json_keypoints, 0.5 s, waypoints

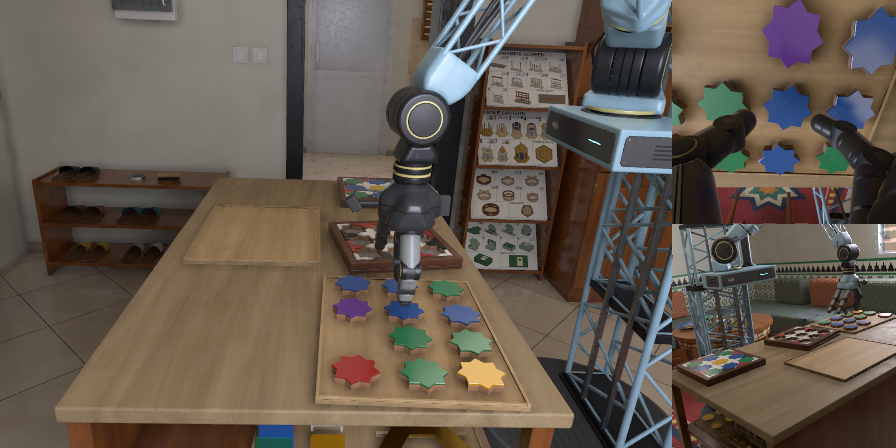R 565 385 80, -1 -1 -100, 1 -100 1, 57, tips 0 -41 176, 30 124 157, 0 39 178, -30 124 157. Base. Camera 680 1173 466, 0 -94 -34, -100 -2 4
{"arm": {"points": [565.9, 385.9, 200.1, 564.9, 423.5, 79.8, 565.5, 346.2, 80.4], "thumb": [0.0, -41.5, 176.1], "index": [30.3, 124.5, 157.0], "middle": [0.0, 39.1, 178.1], "ring": [-30.3, 124.3, 157.4]}, "base": [0.0, 0.0, 0.000]}

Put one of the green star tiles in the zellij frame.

{"arm": {"points": [558.9, 460.0, 177.8, 547.2, 497.2, 57.9, 569.5, 423.2, 57.7], "thumb": [0.0, -42.1, 176.0], "index": [30.3, 124.4, 157.2], "middle": [0.0, 38.8, 178.1], "ring": [-30.3, 124.6, 157.1]}}
